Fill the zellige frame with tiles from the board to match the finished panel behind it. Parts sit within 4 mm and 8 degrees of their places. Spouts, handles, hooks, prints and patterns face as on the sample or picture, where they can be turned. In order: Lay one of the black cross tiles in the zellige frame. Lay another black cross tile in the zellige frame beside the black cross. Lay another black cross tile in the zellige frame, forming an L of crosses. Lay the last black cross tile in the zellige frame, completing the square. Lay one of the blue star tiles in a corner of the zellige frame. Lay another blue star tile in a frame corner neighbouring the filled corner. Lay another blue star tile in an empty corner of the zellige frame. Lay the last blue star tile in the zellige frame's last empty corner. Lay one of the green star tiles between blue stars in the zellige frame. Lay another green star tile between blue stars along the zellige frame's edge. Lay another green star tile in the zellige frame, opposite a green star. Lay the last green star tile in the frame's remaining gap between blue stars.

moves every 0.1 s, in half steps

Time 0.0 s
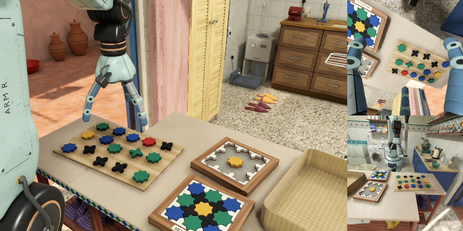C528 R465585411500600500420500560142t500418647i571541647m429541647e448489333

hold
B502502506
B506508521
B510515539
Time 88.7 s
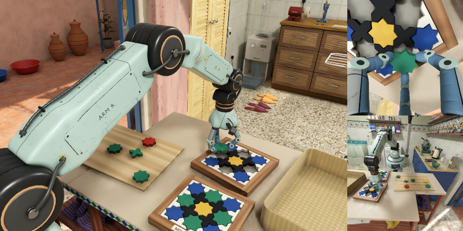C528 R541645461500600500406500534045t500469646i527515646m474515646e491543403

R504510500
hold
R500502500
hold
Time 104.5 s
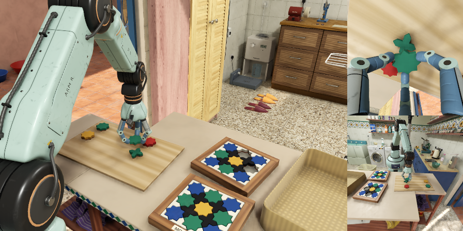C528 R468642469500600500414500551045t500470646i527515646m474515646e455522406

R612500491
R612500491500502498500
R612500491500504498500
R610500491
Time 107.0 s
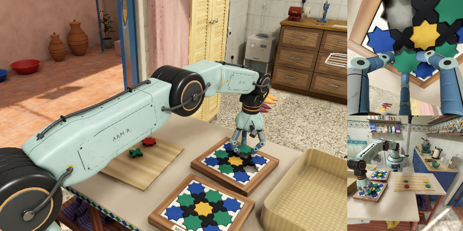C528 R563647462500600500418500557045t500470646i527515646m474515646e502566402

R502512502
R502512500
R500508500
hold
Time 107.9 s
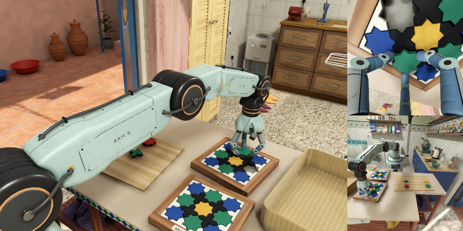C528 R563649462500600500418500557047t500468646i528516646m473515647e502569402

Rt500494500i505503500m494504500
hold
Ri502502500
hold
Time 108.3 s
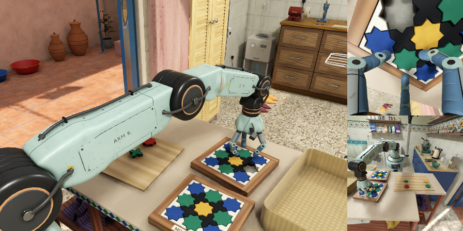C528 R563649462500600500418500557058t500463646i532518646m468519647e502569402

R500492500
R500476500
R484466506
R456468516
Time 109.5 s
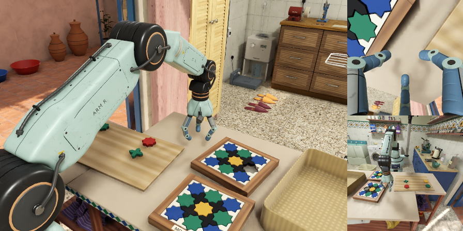C528 R522642476500600500416500554059t500462646i532519646m468519647e481542409

R400500538500498502500
R400500536500496502500
R400498536
R400498536500498500500
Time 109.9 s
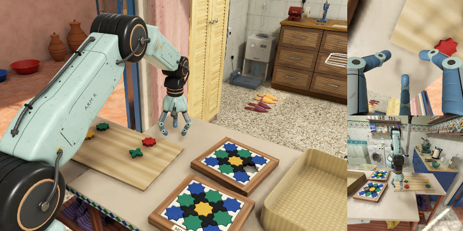C528 R497642485500600501415500553059t500462646i532519646m468519647e470539413

R400500536498498500500
R400500536500496502500
R400500536
R402500534500498500500
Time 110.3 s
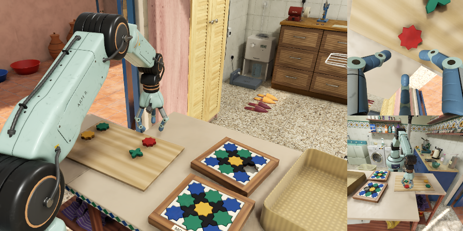C528 R476642492500600500414500551059t500462646i532519646m468519647e460539417

R400500536500498500500
R398502536
R400500536500498502500
R400500534500496502500
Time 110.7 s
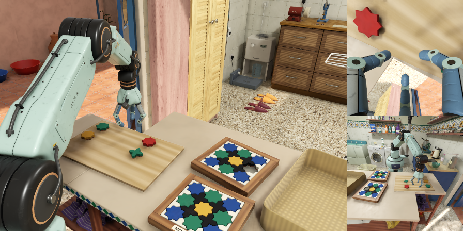C528 R454642500500600500413500549059t500462646i532519646m468519647e449542421

R400500536500496500500
R400500536
R404504534500498500500
R412510530500496502500
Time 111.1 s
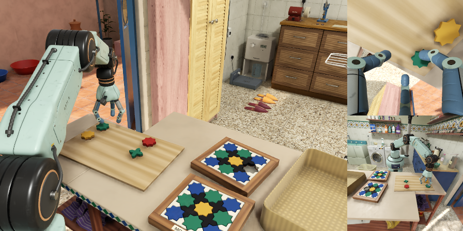C528 R433642507501600500412501548059t500462646i532519646m468519647e438550425

R430516524
R452524516
R474524510
R490518504
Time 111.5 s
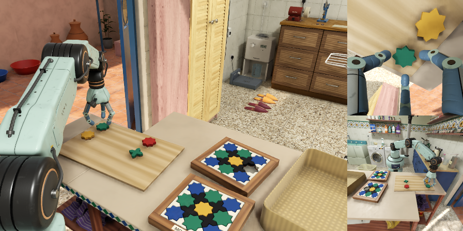C528 R424647510500600500412500547059t500462646i532519646m468519647e432559428

R498510500
hold
hold
hold
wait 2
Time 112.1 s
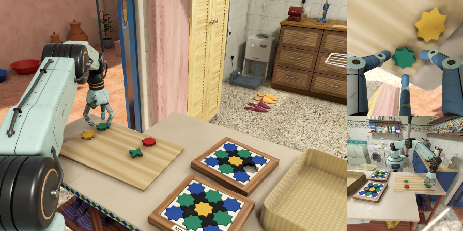C528 R423648510500600500412500547059t500462646i532519646m468519647e432559428

R500506504500498500500
R500512506
R500518504500498500500
R500518502
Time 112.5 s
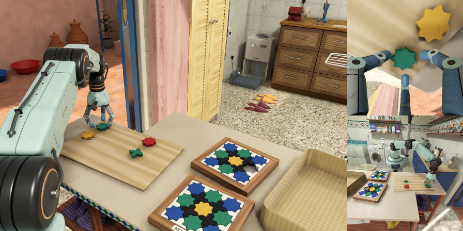C528 R423650511500600500411500546059t500462646i532519646m468519647e432562429

R502518500
R502516500
R500510500
hold
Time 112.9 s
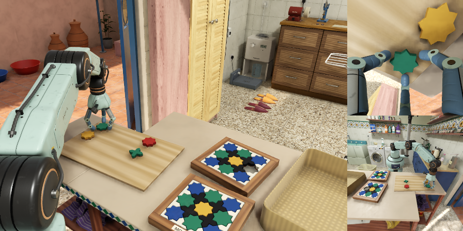C528 R424653511500600500411500546059t500462646i532519646m468519647e432564429

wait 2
Rt500511500i490494500m510494500
hold
Rt500511500i490494500m510494500
Rt500499500i499499499m501499499
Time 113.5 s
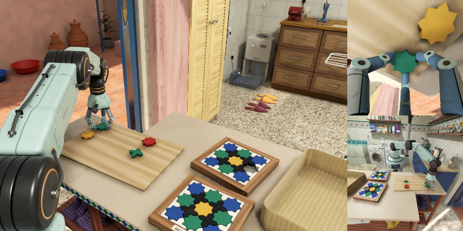C528 R424653511500600500411500546045t500470647i527516647m474516647e432564429

Rt500502498i496497497m504497497
hold
R500490500t500507498i493496498m507496498
R500472500
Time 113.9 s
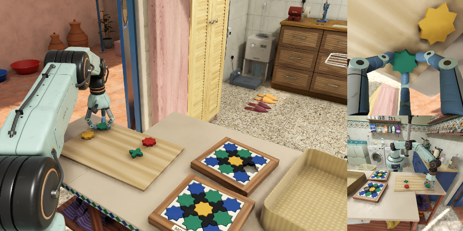C528 R424653511500600500411500546045t500469646i526515646m474515646e432563429

R512458494i494496499m506496499
R536450482500498500500t500506499
R564456468
R586474458500498500500
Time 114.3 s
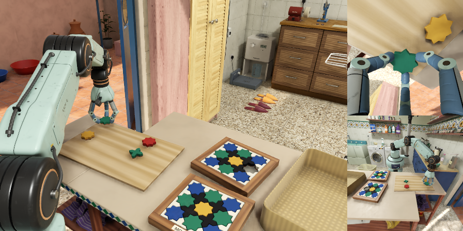C528 R431643508500600500411499545044t500469647i526515647m474515647e436552426

R598490450
R600498450500496498500
R602498448
R600498450
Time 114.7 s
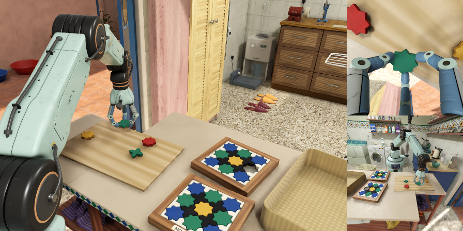C528 R452642497500600501410500543044t500469647i526515647m475515647e447539420

R600500450498498500500
R600500450498496500500i495495498m505495498
R600500448
R600498450500498498500
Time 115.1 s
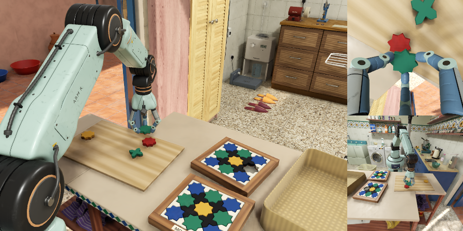C528 R474642486500600500409499541044t500469647i526515647m474515647e458533414

R600500448500498498500
R600500450500498500500
R600500448500496500500
R600500448
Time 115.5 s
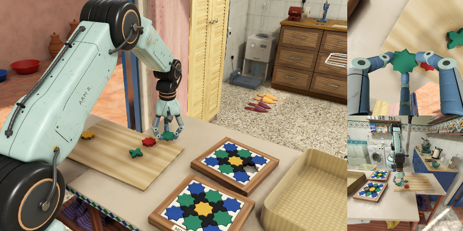C528 R496642475499600501408499539044t500469647i526515647m474515647e468531409

R600500448
R602498448498498498500
R602498450498496498500
R600500450500496500500
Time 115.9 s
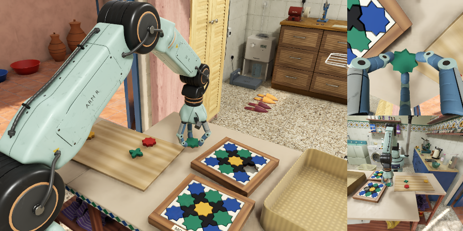C528 R518642464500600500407500537044t500469647i526515647m474515647e479531404

R600500448
R600500448500498498500
R600500448i496495498m504495498
R598500448500498500500
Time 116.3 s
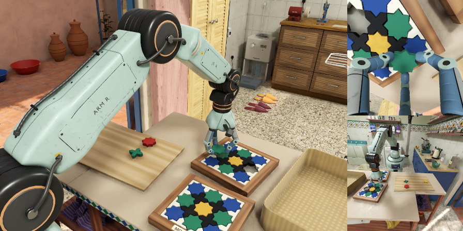C528 R540642453500600500407500536044t500469647i526515646m474515647e489535398

R598502450500496500500
R590506454
R574510462500498498500
R552516474500498498500
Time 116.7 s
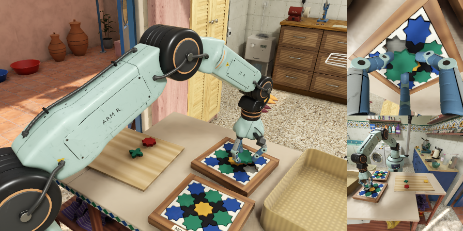C528 R557643444499600500406499534044t500469647i526514646m474514646e500542394

R530518484
R512514494
R502508498
R498504500
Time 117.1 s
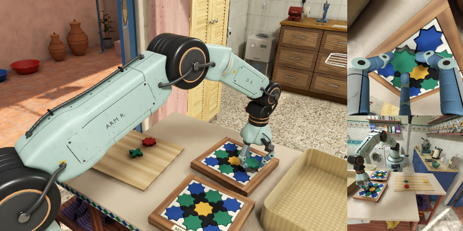C528 R563646441500600500406500533044t500469647i526514646m474514646e502545393

hold
hold
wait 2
R500504500
R498508502500498500500
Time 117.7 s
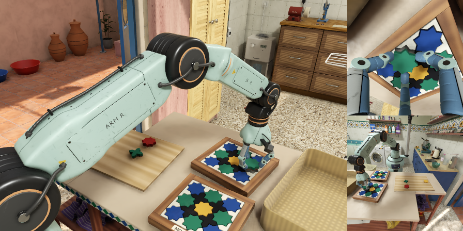C528 R563647441500600500406500533044t500469647i526514646m474514646e502545393

R498512502
R500514500
hold
hold
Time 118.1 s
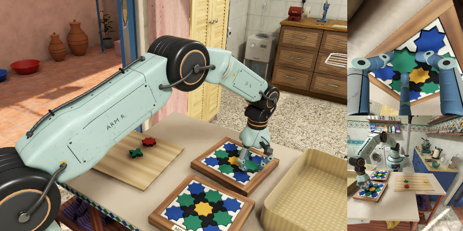C528 R563649441500600500405500532044t500469647i526514646m474514646e502547394

R500500500
hold
Rt500505498i497497499m503497499
Rt500502500i499499500m501499500
Rt500499500i501501500m499501500
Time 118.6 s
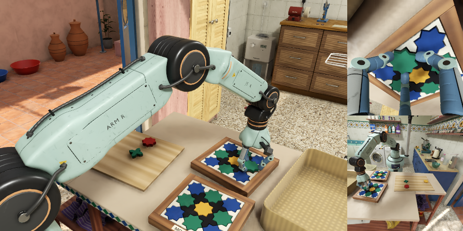C528 R563649441500600500405500532045t500468647i526515647m474515647e502547394

Rt500497500i503502500m497502500
Rt500495500i505502500m495502500
Rt500494500i506503500m494503500
Rt500496500
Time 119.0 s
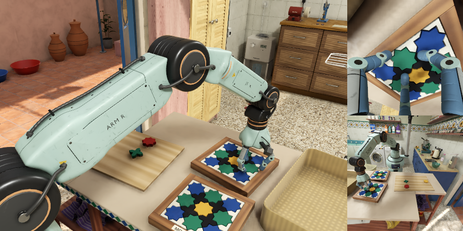C528 R563649441500600500405500532056t500463647i531517647m469517647e502547394

Ri502502500
Rm499501500
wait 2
R500482500t500489500i510506500m490506500
R498464500t500477500i520512500m480512500
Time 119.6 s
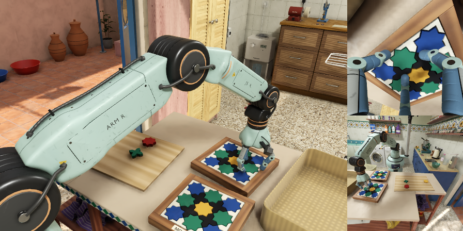C528 R563648442500600500405500532062t500460647i534519647m466519647e502546393

R492452500t500469500i528516500m473516500
R484448498
R480444498t500487499
R478440500m495503499
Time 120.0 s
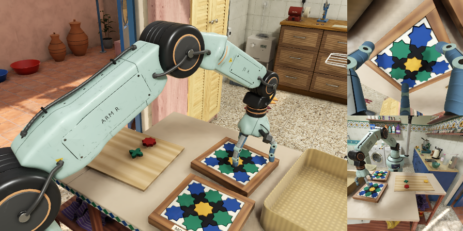C528 R560637441500600501405500532122t500430647i560535647m441534647e498538392

R478442500
R480446498
R484456500
R488464500
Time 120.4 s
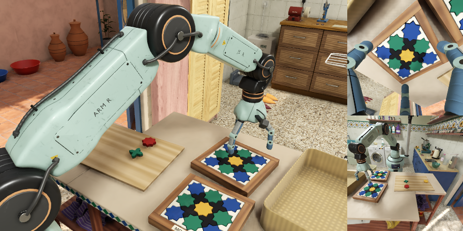C528 R556625441500600501405500533126t500429647i561535647m439535647e494530389

R492478500
R496486500
R498494500
hold
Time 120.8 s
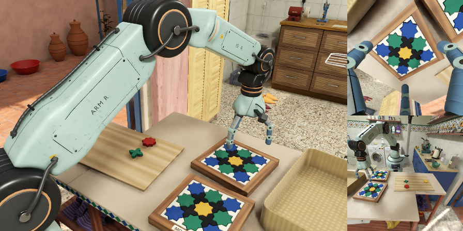C528 R554622441500600500405500533126t500429647i561535647m439535647e493528389

hold
hold
hold
hold
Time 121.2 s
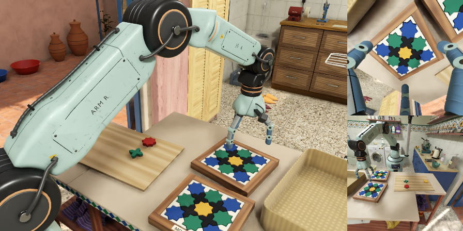C528 R554621441500600500405500533126t500429647i561535647m439535647e493528389

hold
hold
hold
hold
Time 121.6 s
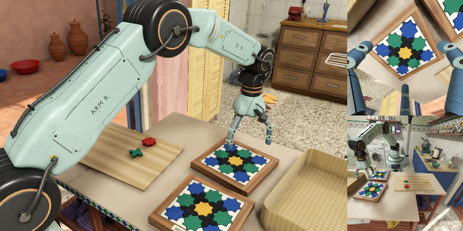C528 R554622441500600500405500533126t500429647i561535647m439535647e493528389

done
